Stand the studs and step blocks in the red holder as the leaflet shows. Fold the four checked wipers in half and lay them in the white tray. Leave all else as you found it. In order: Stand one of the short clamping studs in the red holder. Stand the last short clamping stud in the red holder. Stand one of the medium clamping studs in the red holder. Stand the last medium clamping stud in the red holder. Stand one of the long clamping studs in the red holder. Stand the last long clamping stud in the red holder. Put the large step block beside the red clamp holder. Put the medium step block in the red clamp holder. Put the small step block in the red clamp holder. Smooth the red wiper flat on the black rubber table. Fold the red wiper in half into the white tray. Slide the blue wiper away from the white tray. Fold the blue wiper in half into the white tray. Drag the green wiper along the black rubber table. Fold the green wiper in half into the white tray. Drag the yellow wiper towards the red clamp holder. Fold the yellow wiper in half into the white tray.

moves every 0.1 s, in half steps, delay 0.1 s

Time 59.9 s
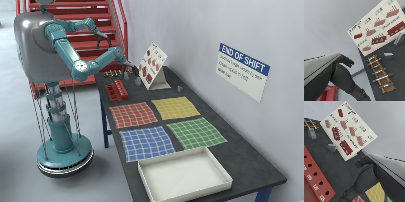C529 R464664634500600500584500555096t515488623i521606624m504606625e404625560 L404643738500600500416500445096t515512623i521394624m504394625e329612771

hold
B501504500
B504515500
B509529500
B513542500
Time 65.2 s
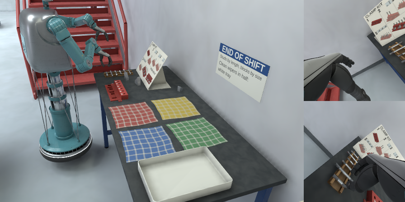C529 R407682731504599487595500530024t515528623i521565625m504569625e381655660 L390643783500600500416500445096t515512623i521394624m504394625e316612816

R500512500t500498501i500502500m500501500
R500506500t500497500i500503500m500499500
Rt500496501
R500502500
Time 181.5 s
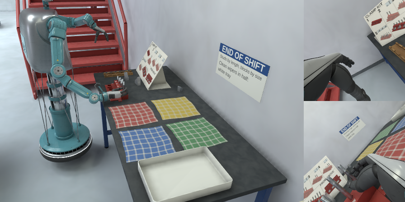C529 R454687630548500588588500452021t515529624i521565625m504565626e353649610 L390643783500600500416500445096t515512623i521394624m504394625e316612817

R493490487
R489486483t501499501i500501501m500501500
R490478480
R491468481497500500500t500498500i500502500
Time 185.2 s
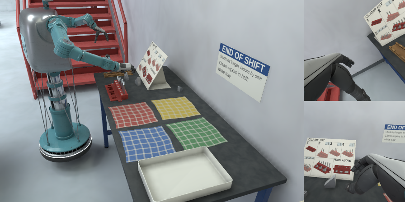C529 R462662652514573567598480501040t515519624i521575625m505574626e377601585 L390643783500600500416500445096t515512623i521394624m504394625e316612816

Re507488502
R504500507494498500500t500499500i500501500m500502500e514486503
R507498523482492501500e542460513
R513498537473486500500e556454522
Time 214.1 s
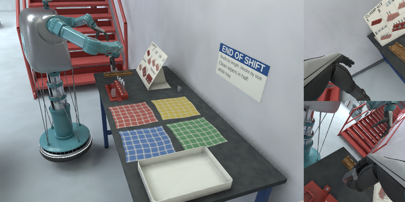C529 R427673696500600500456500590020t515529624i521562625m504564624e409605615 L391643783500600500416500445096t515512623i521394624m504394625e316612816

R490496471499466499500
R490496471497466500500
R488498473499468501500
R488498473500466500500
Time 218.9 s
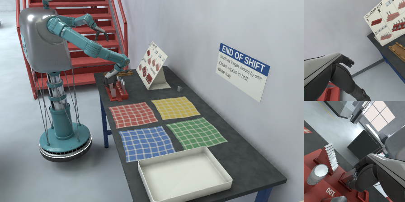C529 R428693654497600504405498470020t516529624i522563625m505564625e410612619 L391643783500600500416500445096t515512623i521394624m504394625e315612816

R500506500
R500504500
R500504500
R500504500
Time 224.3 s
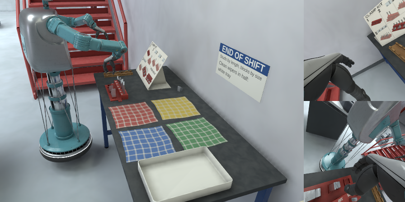C529 R428664654500600501416500554048t515515624i521578625m504578625e400595600 L390643783500600500416500445096t515512623i521394624m504394625e315612816

hold
hold
hold
B499498501
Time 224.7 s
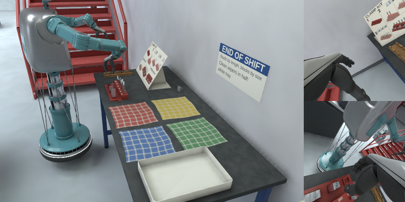C529 R428663654500600501419500558048t515515624i521578625m504578625e399594599 L390643783500600500416500445096t515512623i521394624m504394625e315612816

B498493505
B496485510
B494476515
B492467520
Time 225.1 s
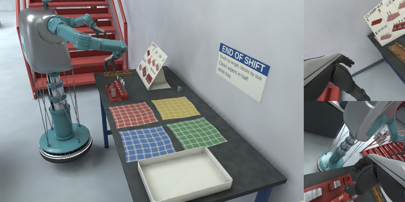C529 R430662652500600500418500557048t515515624i521578625m504578625e402594597 L390643781500600500417500443096t515512623i521394624m504394625e315612814

B490460525
B488454529
B487449532
B486444536
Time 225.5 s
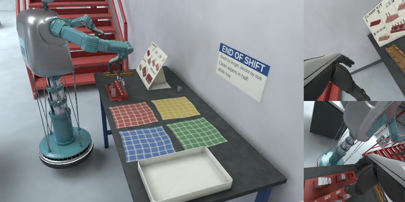C529 R440663645500600500413500550048t515515624i521578625m504578625e414594588 L390643770500600500422500437096t515512623i521394624m504394625e312612798

B486439539
B485435541
B484433542
B484432543
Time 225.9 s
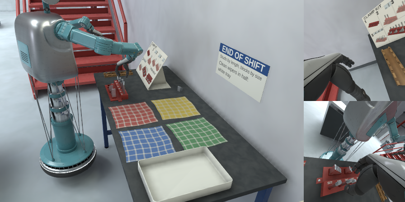C529 R455663635500600500408500539048t515515624i521578625m504578625e436594577 L391643753500600500430500428096t515512623i521394624m504394625e310612773

B484432543
B484433542
B485434541
B486437540
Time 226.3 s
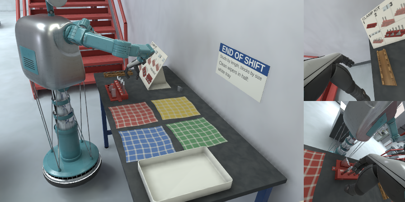C529 R473663626500600501404500527048t515515624i521578625m504578625e462594566 L394643735500600500440500420096t515512623i521394624m504394625e311612744

B486441538
B487446535
B488451531
B489457527
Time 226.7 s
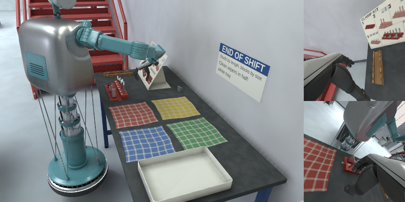C529 R489663622500600501401500516048t515515624i521578625m504578625e486594560 L398643721500600500450500414096t515512623i521394624m504394625e316612720

B491464522
B493472518
B494480513
B496488508
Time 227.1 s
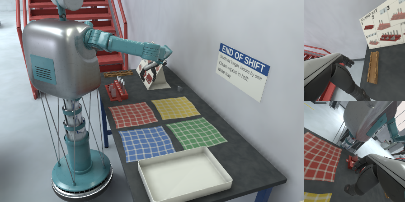C529 R499663619500600501400500510048t515515624i521578625m504578625e501594558 L402643712500600500455500411096t515512623i521394624m504394625e320612705

hold
hold
hold
hold
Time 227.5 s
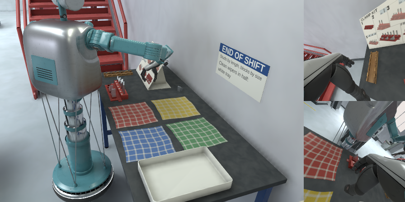C529 R500663619500600501400500509048t515515624i521578625m504578625e504594557 L402643712500600500456500410096t515512623i521394624m504394625e321612702

hold
R500502500 L500502500
R500512500e500516500 L500514500e506538492
R500530500e500538500 L500530500e513578485
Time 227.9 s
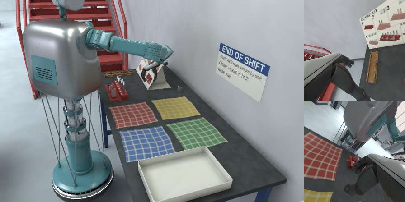C529 R500664619500600501400500509048t515515624i521578625m504578625e504595557 L402644712500600500456500410096t515512623i521394624m504394625e321615701

R500546500e500552500 L500546500e516600482
R501552501e501554501 L501552501e518600481
R501550501500500500500e501550501 L501552501e518596481
R500542500e501544499 L500544500e521588481
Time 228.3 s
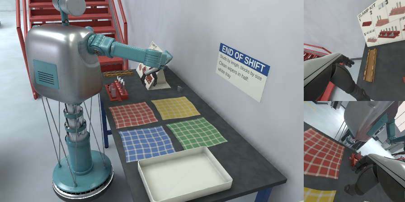C529 R500673619500600500400500509048t515515624i521578625m504578625e504603557 L402654711500600500456500410096t515512623i521394624m504394625e323630698

R500528500e502536496 L499528499e525578486
Re502518496 Le523554484
hold
hold
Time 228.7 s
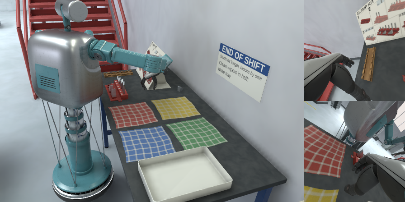C529 R500677619500600500400500509048t515515624i521578625m504578625e504611557 L402658711500600500456500410096t515512623i521394624m504394625e328647695

hold
hold
hold
R501502501500504500500
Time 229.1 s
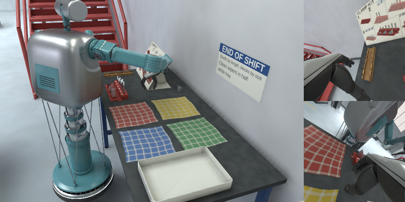C529 R500678619500600500400500509048t515515624i521578625m504578625e504610557 L402658711500600500456500410096t515512623i521394624m504394625e328647694

R504500502500506500500
R508500503500512500500
R511500506500518500500
R515500508500524500500
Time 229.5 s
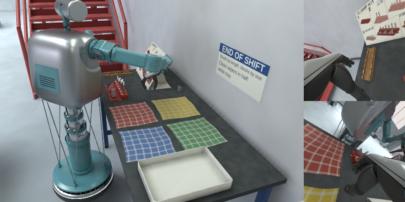C529 R502678620500600500401500515048t515515624i521578625m504578625e504610557 L402658711500600500456500410096t515512623i521394624m504394625e328647694

R518500511500530500500
R521500511500532500500
R521500511500534500500
R521502511500534500500
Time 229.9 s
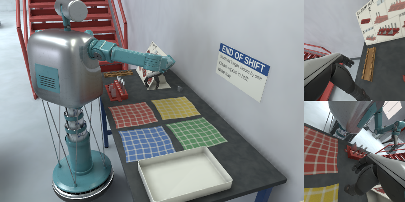C529 R505678622500600500407500536048t515515624i521578625m504578625e504608555 L402658711500600500456500410096t515512623i521394624m504394625e328647694

R521500511500534500500
R521500511500534500500
R521500511500534500500
R521500511501532499500
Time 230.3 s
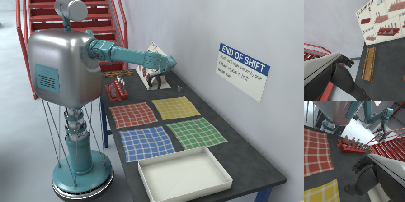C529 R510678624500600500419500558048t515515624i521578625m504578625e503605554 L402658711500600500456500410096t515512623i521394624m504394625e328647694

R522500512501532499500
R519502512500534500500
R521500511500534500500
R521500511500534500500
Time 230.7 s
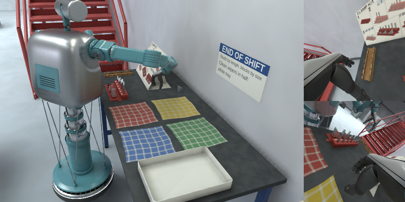C529 R514678627500600500435500576048t515515624i521578625m504578625e503603553 L402658711500600500456500410096t515512623i521394624m504394625e328647694

R522500512500534500500
R522500512500534500500
R521500511500532500500
R519500512500532500500
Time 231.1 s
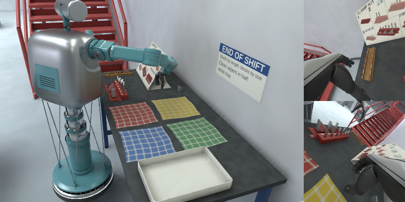C529 R519678629500600500458500591048t515515624i521578625m504578625e502600552 L402658711500600500456500410096t515512623i521394624m504394625e328647694

R519500512500534500500
R522500512501534499500
R522500512501534499500
R526502517500534500500
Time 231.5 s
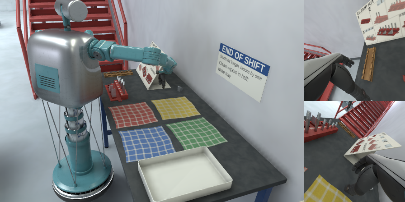C529 R524678632500600500482500598048t515515624i521578625m504578625e502599551 L402658711500600500456500410096t515512623i521394624m504394625e328647694

R529502522500532500500
R534506528500532500500
R538506533500534500500
R541506536500534500500
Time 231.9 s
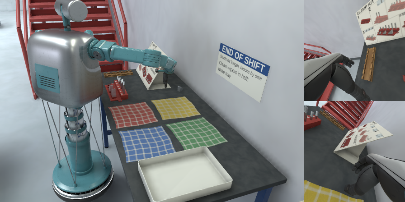C529 R531679638500600500506500600048t515515624i521578625m504578625e503605554 L402658711500600500456500410096t515512623i521394624m504394625e328647694

R544508539501534499500
R545510540501534499500
R545508540500534500500
R545508540500534500500
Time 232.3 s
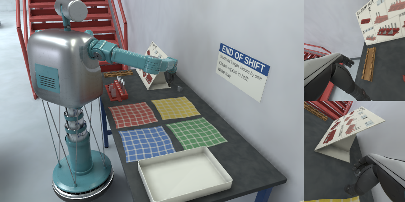C529 R539680645500600501527500596048t515515624i521578625m504578625e504613558 L402658711500600500456500410096t515512623i521394624m504394625e328647694

R545508540499534499500
R545510540499534499500
R544510539501534499500
R544510539501532499500
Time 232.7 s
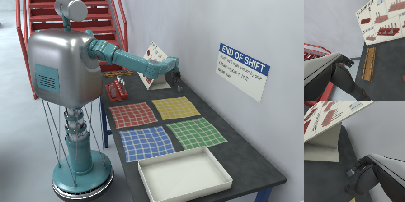C529 R548682653499600500550500587048t515515624i521578625m504578625e504623567 L402658711500600500456500410096t515512623i521394624m504394625e328647694

R542508537499530499500
R534510534499526499500
R527512529500520497500
R522514524501512499500
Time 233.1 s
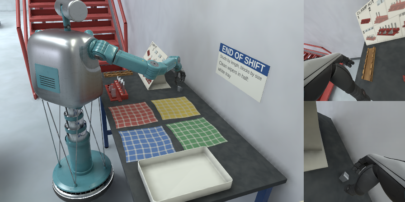C529 R556684661500600500567500575048t515515624i521578625m504578625e503629580 L402658711500600500456500410096t515512623i521394624m504394625e328647694

R518514519500506500500
R512512513
R508510509
R503506506
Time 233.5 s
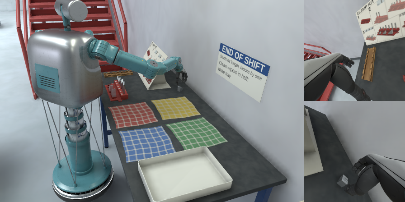C529 R559687665499600500570500572048t515515624i521578625m504578625e502631587 L402658711500600500456500410096t515512623i521394624m504394625e328647694

R501504504
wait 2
R500500500
R500500500500502500500
hold
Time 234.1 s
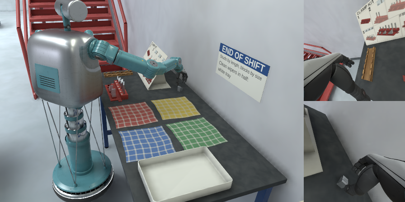C529 R560688665500600500569500572048t515515624i521578625m504578625e502632589 L402658711500600500456500410096t515512623i521394624m504394625e328647694

hold
R500500500
R500502500
R500504500
R499508501
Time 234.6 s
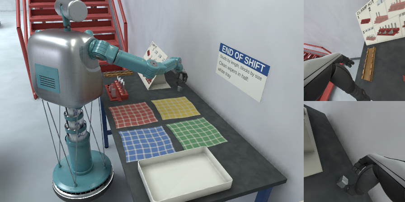C529 R560688665500600500570500571048t515515624i521578625m504578625e501632589 L402658711500600500456500410096t515512623i521394624m504394625e328647694

R499514501
R497518503
R497522503
R499522501
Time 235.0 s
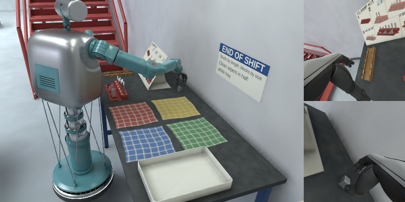C529 R559691666500600500570500571048t515515624i521578625m504578625e501633590 L402658711500600500456500410096t515512623i521394624m504394625e328647694

R499520501
R499520501
R500520500
R501518501
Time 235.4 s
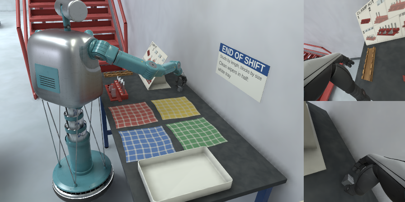C529 R559696666500600500570500571048t515515624i521578625m504578625e500635592 L402658711500600500456500410096t515512623i521394624m504394625e328647694

R500518500
R500516500
R500514500
R500512500
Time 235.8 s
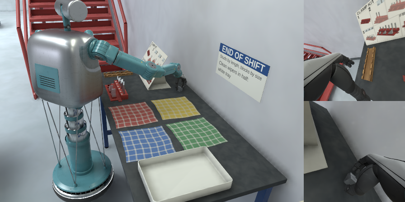C529 R559699666500600500570500571048t515515624i521578625m504578625e499636593 L402658711500600500456500410096t515512623i521394624m504394625e328647694

R500508500
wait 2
R500500500t500503500i500497500m500498500
Rt500505500i500495500m500495500
hold
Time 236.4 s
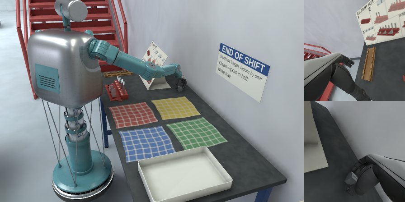C529 R559700666500600500570500571047t515516624i521578625m504578625e499636593 L402658711500600500456500410096t515512623i521394624m504394625e328647694

Rt500504500i500495500m500496500
Rt500504500i500495500m500496500
Ri500495500m500496500
Rt500503500i500495500m500496500
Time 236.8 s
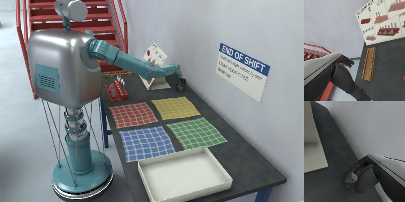C529 R559700666500600500570500571036t515521624i521571625m504573625e499636593 L402658711500600500456500410096t515512623i521394624m504394625e328647694

Rt500504500i500495500m500496500
Ri500495500m500496500
Rt500504500i500501500m500496500
Rt500499500i500501500m500495500
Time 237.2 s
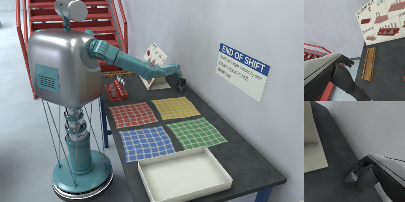C529 R559700666500600500570500571028t515524624i521566626m504568625e499636593 L402658711500600500456500410096t515512623i521394624m504394625e328647694

Rt500504499i500496499m500500499
Rt501510498i499491498m500498499
Rt501517496i499489497m500497498
hold
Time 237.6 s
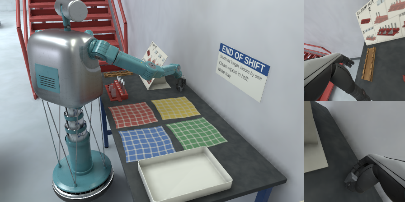C529 R559700666500600500570500571027t515524624i521565625m504567625e499636593 L402658711500600500456500410096t515512623i521394624m504394625e328647694

Rt501516496i500489497m500495499
hold
hold
hold
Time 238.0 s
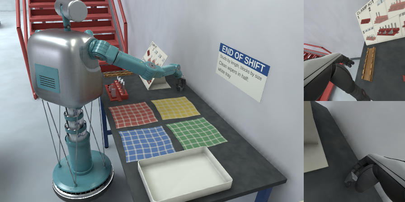C529 R559700666500600500570500571025t515525624i521565625m504566625e499636593 L402658711500600500456500410096t515512623i521394624m504394625e328647694

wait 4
R500496500
R500490500
R501484499
R500476497
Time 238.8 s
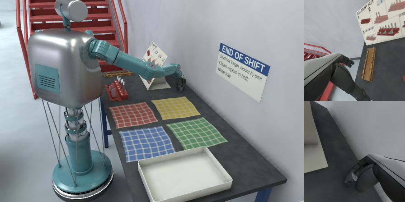C529 R559699666500600500570500571026t515525624i522565625m504566625e499636593 L402658711500600500456500410096t515512623i521394624m504394625e328647694

R496468496
R490460493501498499500
R485456487
R474458483500496500500
